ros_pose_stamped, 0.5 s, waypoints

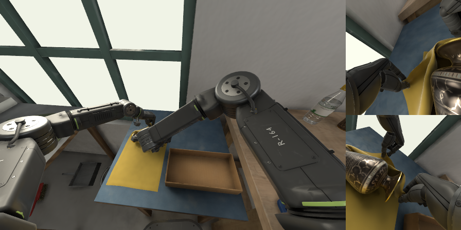R 460 40 39, 0 0 -100, 91 -41 0, 0, tips 9 36 105, 13 46 106, 5 38 53, -8 36 47, -18 35 42. L 594 107 30, 0 0 -100, -57 82 0, 0, tips 13 -33 105, 14 -44 106, 5 -38 53, -8 -35 48, -18 -35 43. Base. Camera 137 -2 543, 73 -3 -69, -4 -100 0
right_pose: {position: {x: 0.4598, y: 0.0399, z: 0.0390}, orientation: {x: 0.841, y: 0.541, z: -0.001, w: 0.000}}
right_gripper: {position: 0.0000}
right_thumb: {thumb_x: 0.0095, thumb_y: 0.0356, thumb_z: 0.1053}
right_index: {index_x: 0.0134, index_y: 0.0461, index_z: 0.1062}
right_middle: {middle_x: 0.0051, middle_y: 0.0379, middle_z: 0.0529}
right_ring: {ring_x: -0.0081, ring_y: 0.0358, ring_z: 0.0468}
right_little: {little_x: -0.0185, little_y: 0.0352, little_z: 0.0423}
left_pose: {position: {x: 0.5945, y: 0.1067, z: 0.0295}, orientation: {x: 0.299, y: -0.954, z: 0.000, w: 0.002}}
left_gripper: {position: 0.0000}
left_thumb: {thumb_x: 0.0129, thumb_y: -0.0327, thumb_z: 0.1052}
left_index: {index_x: 0.0142, index_y: -0.0445, index_z: 0.1059}
left_middle: {middle_x: 0.0052, middle_y: -0.0375, middle_z: 0.0531}
left_ring: {ring_x: -0.0084, ring_y: -0.0350, ring_z: 0.0477}
left_little: {little_x: -0.0180, little_y: -0.0345, little_z: 0.0431}
base: {forward: 0.0000, left: 0.0000, turn_left: 0.000}

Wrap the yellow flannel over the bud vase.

right_pose: {position: {x: 0.5177, y: 0.0194, z: 0.0864}, orientation: {x: 0.761, y: 0.648, z: -0.002, w: 0.001}}
right_thumb: {thumb_x: 0.0149, thumb_y: 0.0588, thumb_z: 0.0966}
right_index: {index_x: 0.0183, index_y: 0.0233, index_z: 0.0961}
right_middle: {middle_x: 0.0052, middle_y: 0.0375, middle_z: 0.0529}
right_ring: {ring_x: -0.0082, ring_y: 0.0359, ring_z: 0.0467}
right_little: {little_x: -0.0183, little_y: 0.0353, little_z: 0.0423}
left_pose: {position: {x: 0.6098, y: 0.1297, z: 0.0627}, orientation: {x: 0.389, y: -0.921, z: 0.000, w: 0.002}}
left_thumb: {thumb_x: 0.0144, thumb_y: -0.0548, thumb_z: 0.0957}
left_index: {index_x: 0.0174, index_y: -0.0224, index_z: 0.0953}
left_middle: {middle_x: 0.0052, middle_y: -0.0376, middle_z: 0.0530}
left_ring: {ring_x: -0.0090, ring_y: -0.0354, ring_z: 0.0473}
left_little: {little_x: -0.0177, little_y: -0.0342, little_z: 0.0433}
